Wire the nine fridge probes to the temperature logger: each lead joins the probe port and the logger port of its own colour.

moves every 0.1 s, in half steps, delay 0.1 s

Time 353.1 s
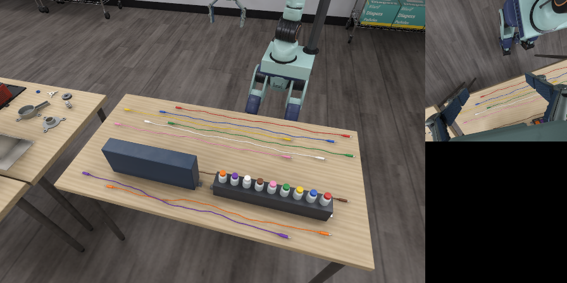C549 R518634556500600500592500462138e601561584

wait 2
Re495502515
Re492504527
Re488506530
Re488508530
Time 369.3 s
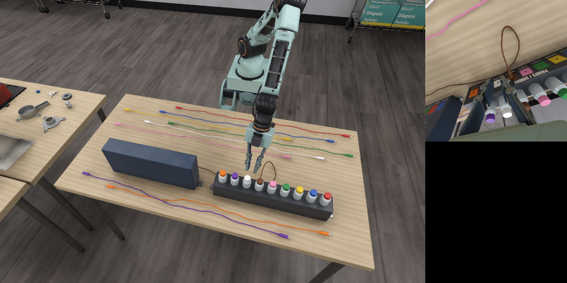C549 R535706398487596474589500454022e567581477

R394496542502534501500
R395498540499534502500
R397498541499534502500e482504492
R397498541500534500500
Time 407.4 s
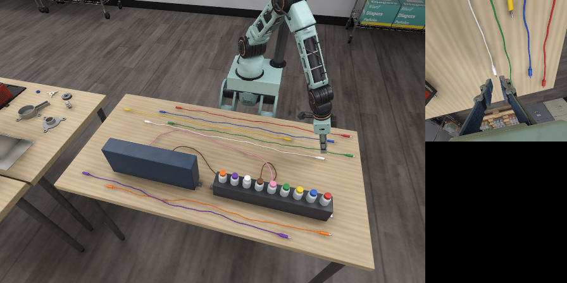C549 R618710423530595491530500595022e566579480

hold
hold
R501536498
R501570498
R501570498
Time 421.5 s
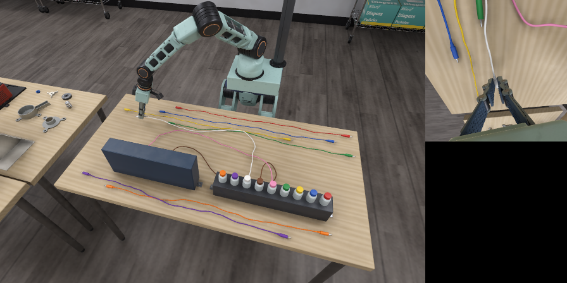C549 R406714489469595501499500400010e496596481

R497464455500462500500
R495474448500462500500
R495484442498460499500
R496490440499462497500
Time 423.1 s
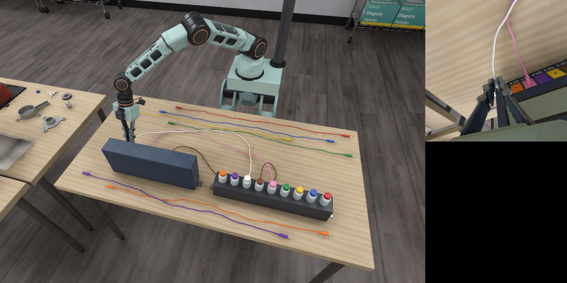C549 R401712441489596475591500460010e485605485

R493520477498478499500
R496512486500488500500
hold
hold
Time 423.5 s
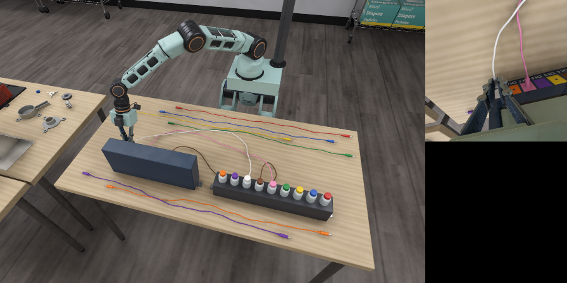C549 R400716437492596473596500473010e480613485

hold
hold
hold
R498498493
R496498486
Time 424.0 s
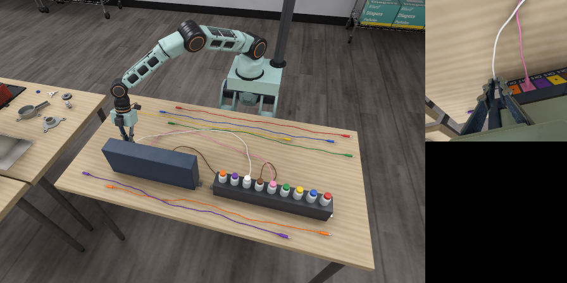C549 R400716437492596473596500473010e480612485

R497500484503500499500
R497500489
R497500491
R499500491
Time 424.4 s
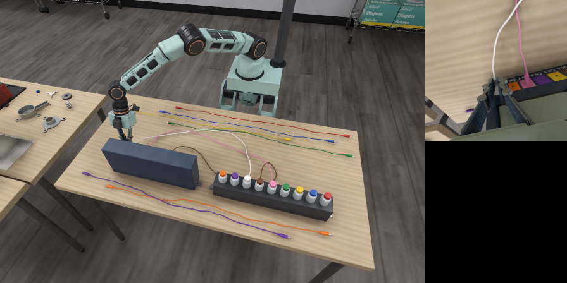C549 R400716434493596474596500473010e480615483

R498500493
hold
hold
R495500488497500501500
R494500479
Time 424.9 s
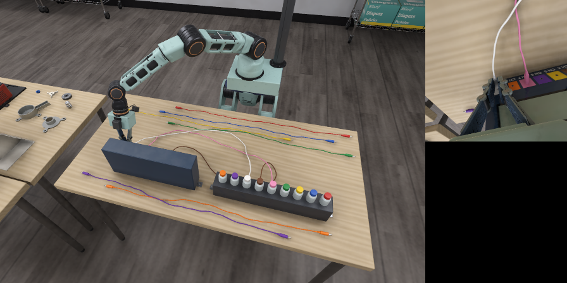C549 R399716433493596474596500473010e480616483

R492500472
R491500470
R491498470
R493498475
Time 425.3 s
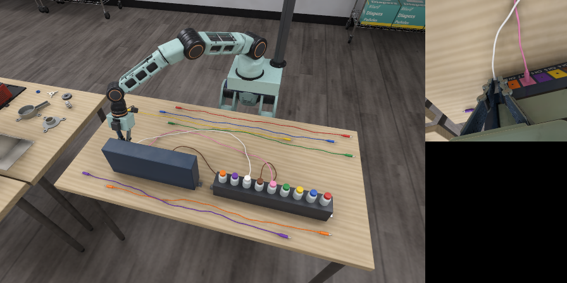C549 R399716431494597476596499473011e479620482

R497498489
R500498500
R501498503
R501496504
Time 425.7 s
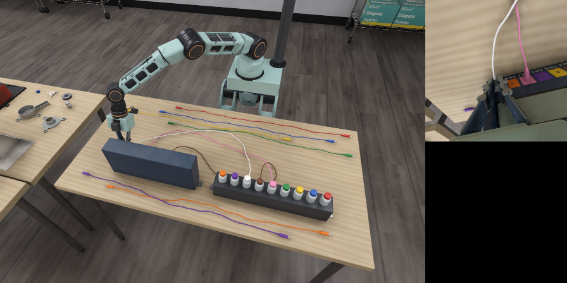C549 R399716431493596474596500473010e479618482

hold
hold
hold
R501498503500500500511
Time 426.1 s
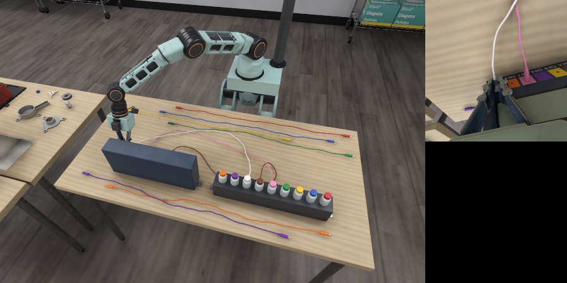C549 R399716431492596473596500473010e479617482

hold
hold
hold
R501490504500498500500
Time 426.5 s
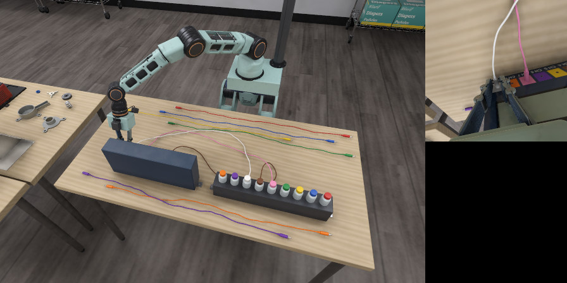C549 R399716431492596473596500473022e479617483

R505472512500496500500
R524458518500492500500
R555456519500488500500
R582466511500484500500e551420504
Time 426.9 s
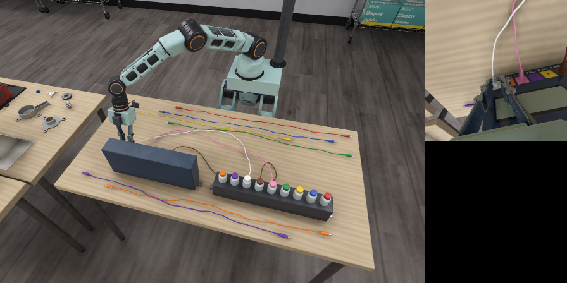C549 R402710434493596473597500477022e481611484

R600482502500482500500
R609496499503480499500
R613502496503480499500
R609502494501482498500
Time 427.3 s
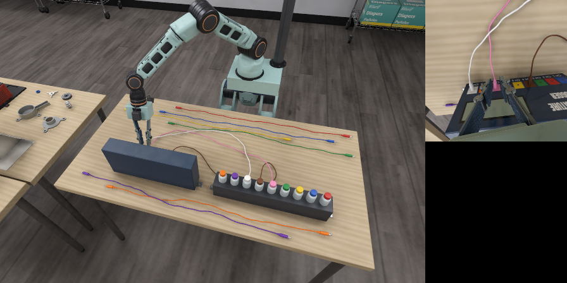C549 R424706434497596472600501490022e493594486

R611502495501480498500
R608502496501480498500
R608502496501482498500
R610502497501480498500
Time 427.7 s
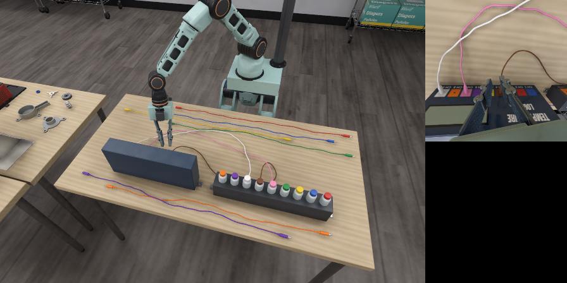C549 R448707433501596472600501505022e503584489

R611502495501480498500
R611502495501480498500
R611502495501482498500e544476508
R608502496501482498500e544478506
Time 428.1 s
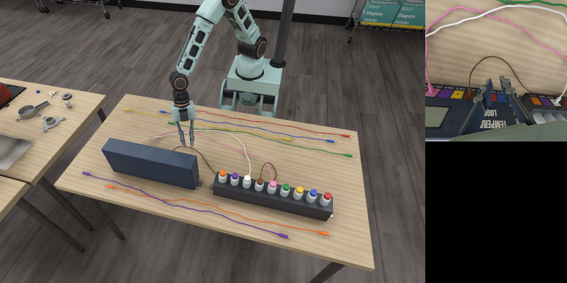C549 R473707433505596472598501519022e512577492

R609502494501480498500
R609502494501480498500
R608502496500480500500
R608502496498482499500
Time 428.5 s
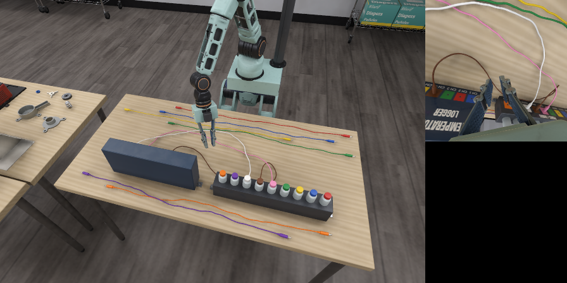C549 R497708432509596473594500533022e522572494

R608502496499482497500
R610502497501480498500
R608502496501480498500
R609502494501482498500
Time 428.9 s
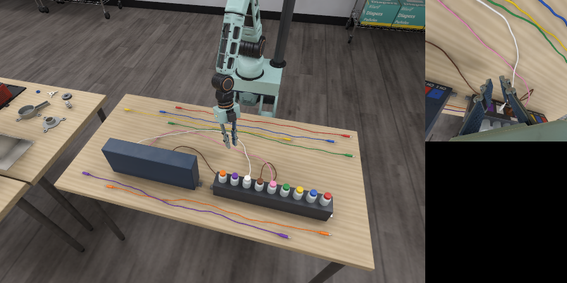C549 R521708431513596474588500547022e529569496

R609500494501482498500
R613502496498480499500
R610502497498480499500
R608502496501480498500
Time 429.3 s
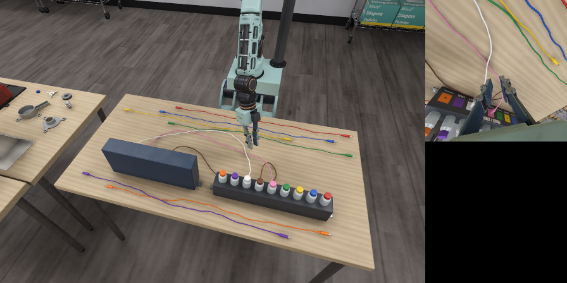C549 R545709430517596476581501559022e537568495

R611500495501480498500
R611500495501482498500
R608502496499482497500e548506488
R608502496499480497500e548508488
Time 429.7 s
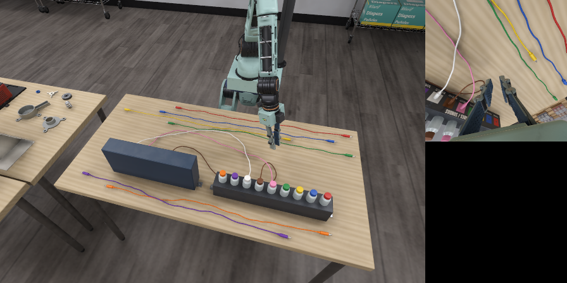C549 R569709429520596479572500570022e546569492

R613500496498480499500e546510487
R608500496500482500500e547512485
R608502496501482498500e547514485
R611502495499480497500
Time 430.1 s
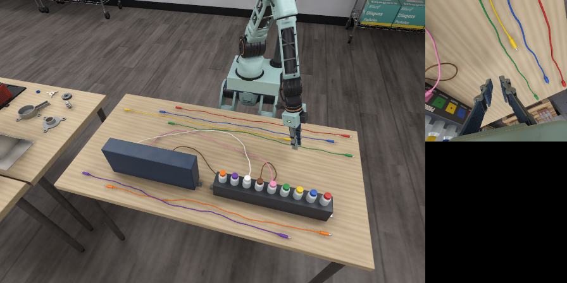C549 R592709428523596482561500579022e557571490

R610502497499480497500
R610500497501482498500
R608500496500482500500
R608502496498480499500
